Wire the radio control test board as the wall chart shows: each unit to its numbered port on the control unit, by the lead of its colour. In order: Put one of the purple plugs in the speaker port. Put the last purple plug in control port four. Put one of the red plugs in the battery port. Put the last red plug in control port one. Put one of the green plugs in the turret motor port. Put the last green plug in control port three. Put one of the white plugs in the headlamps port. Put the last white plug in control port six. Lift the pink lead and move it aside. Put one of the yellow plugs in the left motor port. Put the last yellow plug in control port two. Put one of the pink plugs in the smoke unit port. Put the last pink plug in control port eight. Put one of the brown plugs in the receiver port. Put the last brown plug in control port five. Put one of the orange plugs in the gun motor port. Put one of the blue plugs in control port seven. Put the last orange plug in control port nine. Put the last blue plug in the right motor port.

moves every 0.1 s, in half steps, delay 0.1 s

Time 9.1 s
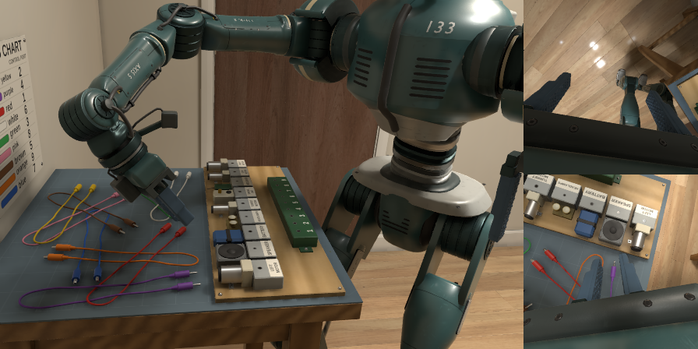C522 R474588407557580518551483416025e464519466 L576557342499600500428500570110e650515349

R496546484522528501500
R498532492509512501500
R498520496502504501500
R498510499
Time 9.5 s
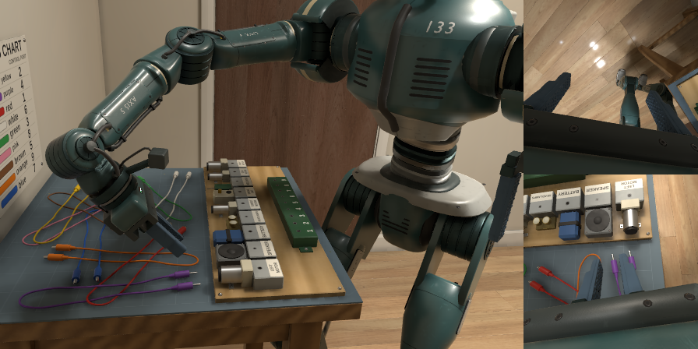C522 R473598404562576519530500405025e469528457 L576557342499600500428500570110e650515349

hold
hold
hold
R500516500500500500496
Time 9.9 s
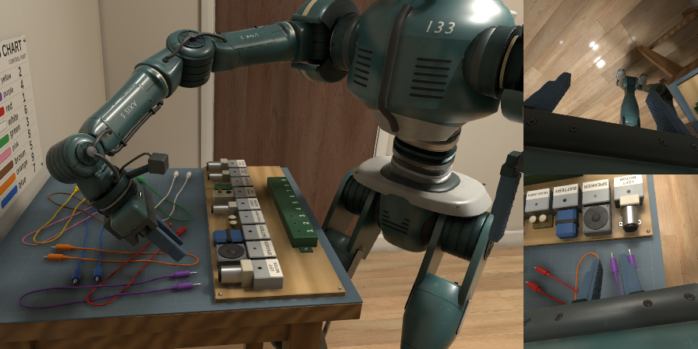C522 R473599404561577519530500404025e469528457 L576557342499600500428500570110e650515349

R501534498500498500500
R503546499
R500546500
R499536502
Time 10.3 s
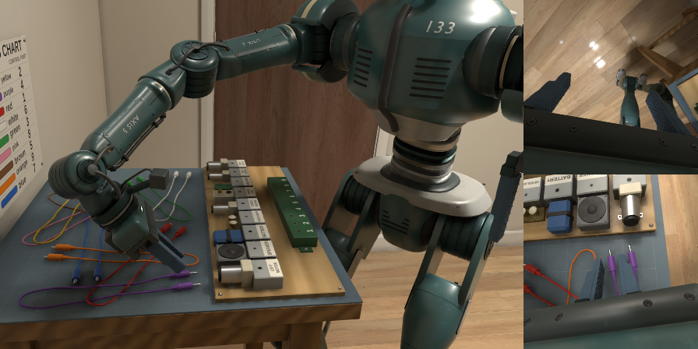C522 R473606403561576520530500405021e471533455 L576557342499600500428500570110e650516349

R500522500
R500510500
R500504500500500500479
hold
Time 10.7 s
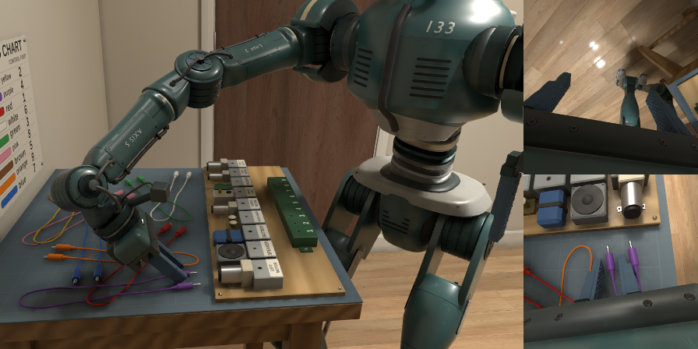C522 R474610404561577519531500405021e473537453 L576557342499600500428500570110e650515349

hold
hold
R501498498
R500490500
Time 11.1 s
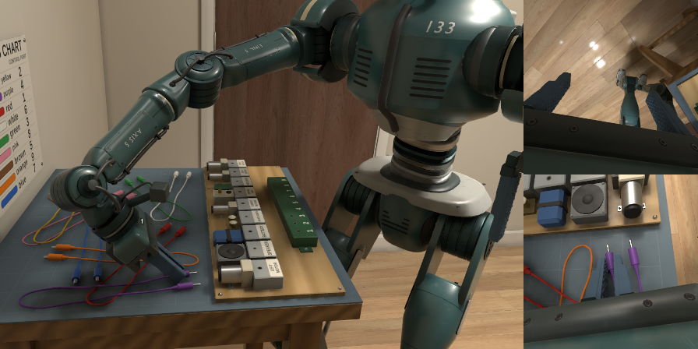C522 R473610404561577519530500405010e473537453 L576557342499600500428500570110e650516349

R500478500
R504452505496498500500e471452527
R509430508488494500500e459428548
R514422515468484500500e446422573
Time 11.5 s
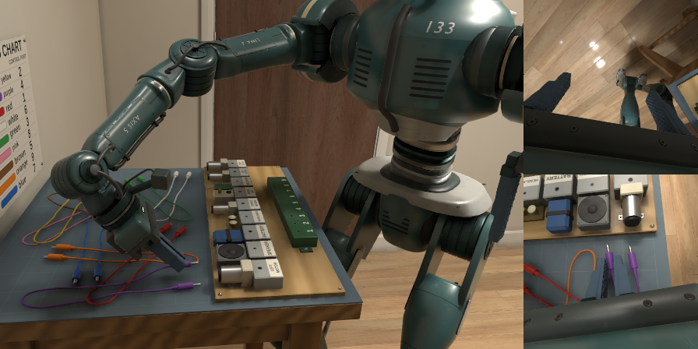C522 R474603404561577518532498405010e470532456 L576557342499600500428500570110e650516349

R520428518448474498500 L500500500
R522434522433466500500
R525442524425460505500
R527454525421458512500
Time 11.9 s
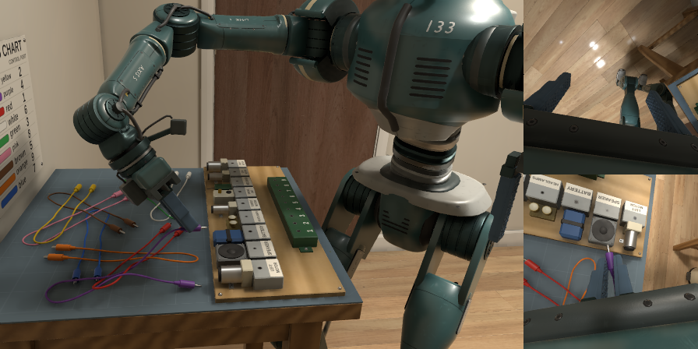C522 R478589408558581499550463421010e460518475 L576557342499600500428500570110e650515349

R526462527420456518500
R528470528423456525500
R529478526426456531500
R531488527428456537500
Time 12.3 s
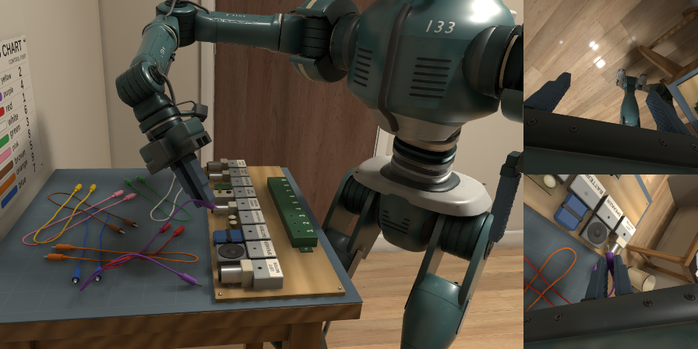C522 R483581414551581470576441471010e456516501 L576557342499600500428500570110e650515349

R531492527429458542500
R532502528431460548500e521516588
R534512529435462553500e526514582
R538526526446470550500
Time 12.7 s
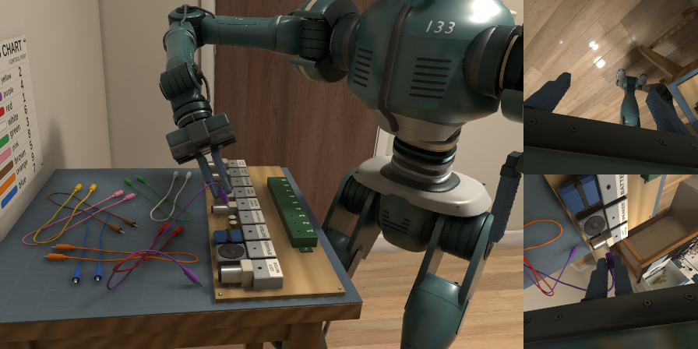C522 R490580419539573443592468523010e460520521 L576557342499600500428500570110e650515349

R540540523458478540500
R536544518474486524500
R525538512
R515528506499500502500
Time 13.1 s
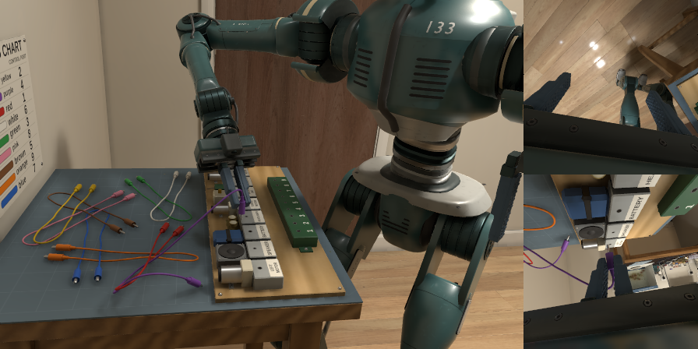C522 R498588424531564430592500540010e463524531 L576557342499600500428500570110e650516349

R508518502
R504510500
hold
hold
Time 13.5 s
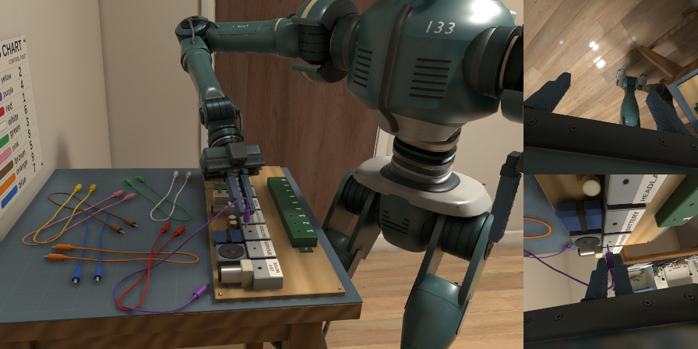C522 R499591425531564430592500540010e463526530 L576557342499600500428500570110e650516349

hold
hold
hold
hold
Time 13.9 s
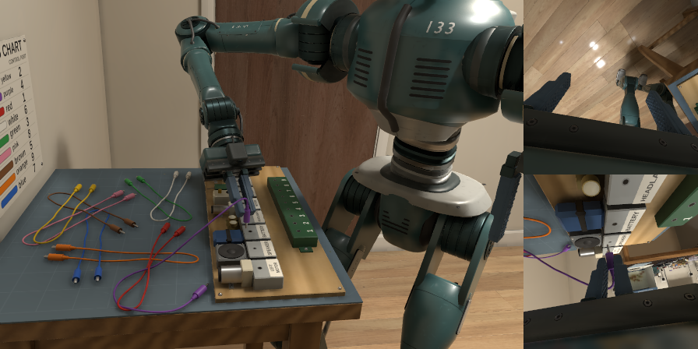C522 R499591425531564430592500540010e463526530 L576557342499600500428500570110e650516349

hold
R502502492
R507504483
R511506476
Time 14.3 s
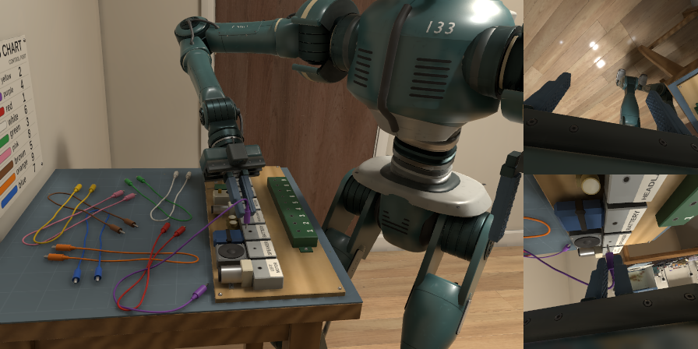C522 R500592423531564430592500540010e463526529 L576557342499600500428500570110e650516349

R512510475
R511510474
R510512475502500501500
R509514480
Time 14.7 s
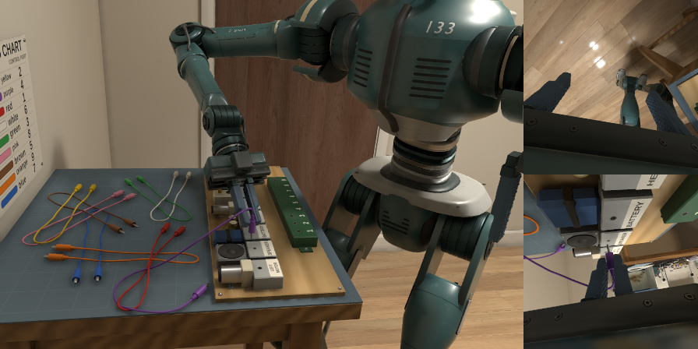C522 R502594418531564430592500540010e461529523 L576557342499600500428500570110e650516349

R507514483
R505512491
R501510498
R500512500
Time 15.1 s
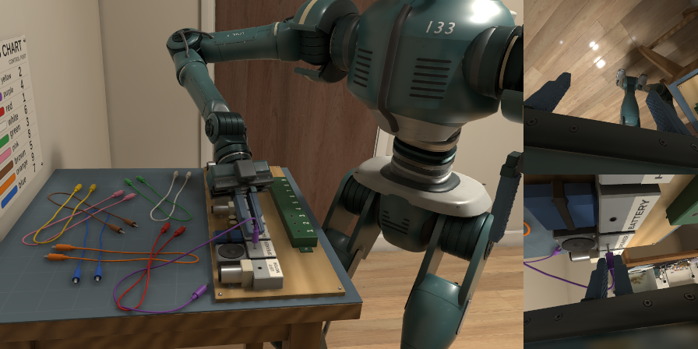C522 R504596415531565430592500540010e460532519 L576557342499600500428500570110e650516349

R500514500
R498518499
R498522499
R497522501
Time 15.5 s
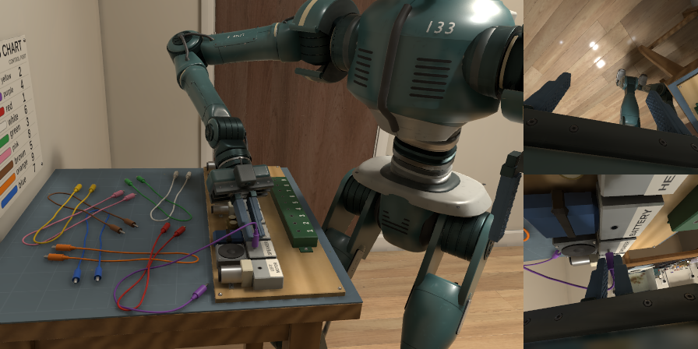C522 R504598415531564430591500540010e460534518 L576557342499600500428500570110e650516349

R496526502
R496528502
hold
R496518502e498500492
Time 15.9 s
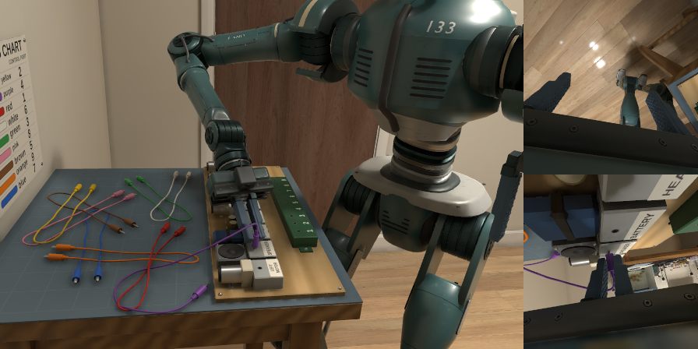C522 R504599415531562428591501541010e460534519 L576557342499600499428500570110e650516349

R496512502e498498492
Re498498492
hold
hold
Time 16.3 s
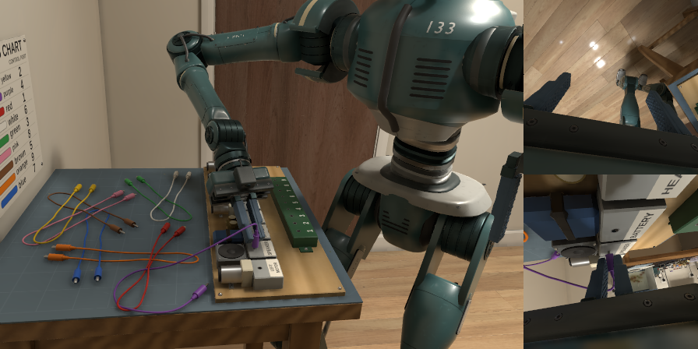C522 R504599415531563429591500541010e460534518 L576557342499600500428500570110e650516349

hold
hold
hold
hold
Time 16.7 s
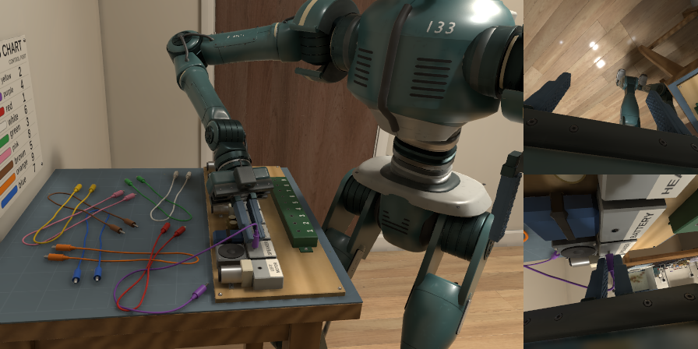C522 R504599415531563429591500541010e460534518 L576557342499600500428500570110e650516349

R498504503
R498496503
R498484503
R497470505
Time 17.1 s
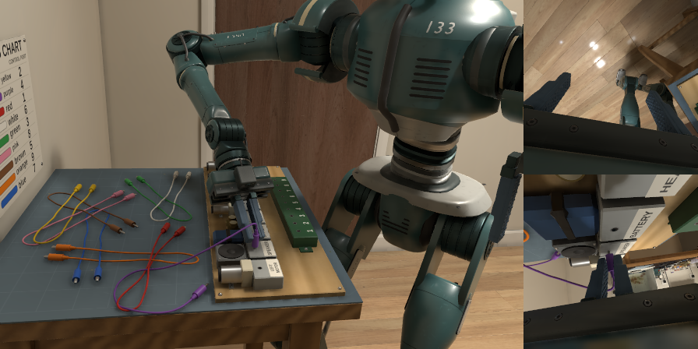C522 R504598415531564430592500540010e460533518 L576557342499600500428500570110e650516349

R494460515
R490458525
R487478534
R485500538
